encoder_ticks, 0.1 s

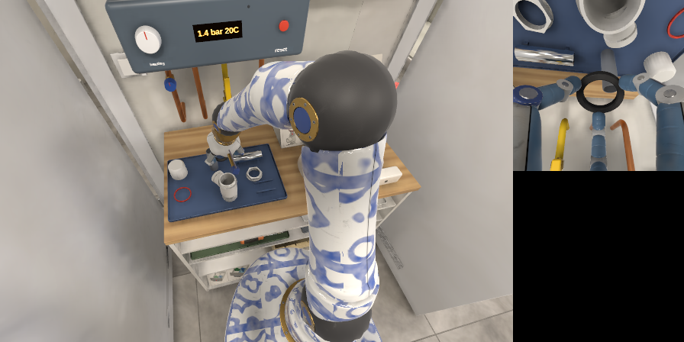R joints -12 17 10 117 -14 19 -42, 533 179 146, 44 15 -89, 20 95 26, 52, tips 0 -32 147, 31 18 146, -30 18 146. Torso joints 497. Base. Camera 14 140 713, 60 -9 -80, -14 -99 0
1909,2243,2167,3384,1893,2259,1574,52,0,-32,147,31,18,146,-30,18,146,497,0,0,2048

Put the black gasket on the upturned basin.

1986,2215,2173,3407,1911,2247,1513,37,0,-21,144,18,10,142,-16,9,142,497,0,0,2048
